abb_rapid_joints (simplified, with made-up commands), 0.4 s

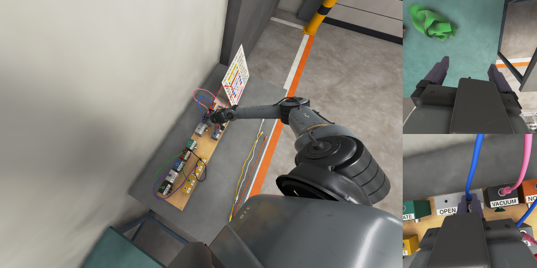R joints 22 54 -62 77 -13 -14 65, 501 -373 97, 55 16 -82, 28 -96 0, 12. L joints -2 3 67 102 13 -104 -79, 166 627 223, 0 0 -100, 0 -100 0, 94. Torso joints 729. Base. Head -45 68. Camera 200 -40 976, 26 -26 -93, -71 -71 0
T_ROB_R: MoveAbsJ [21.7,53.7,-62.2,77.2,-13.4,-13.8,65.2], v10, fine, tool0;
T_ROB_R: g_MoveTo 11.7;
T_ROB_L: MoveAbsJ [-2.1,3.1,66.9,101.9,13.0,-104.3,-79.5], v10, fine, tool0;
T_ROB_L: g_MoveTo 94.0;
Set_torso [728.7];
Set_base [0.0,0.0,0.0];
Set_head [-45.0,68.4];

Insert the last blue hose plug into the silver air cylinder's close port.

T_ROB_R: MoveAbsJ [21.7,53.5,-62.2,76.9,-13.3,-13.7,65.1], v10, fine, tool0;
T_ROB_R: g_MoveTo 27.7;
T_ROB_L: MoveAbsJ [-2.1,3.1,66.9,101.8,13.0,-104.2,-79.5], v10, fine, tool0;
Set_base [-0.1,0.0,0.0];
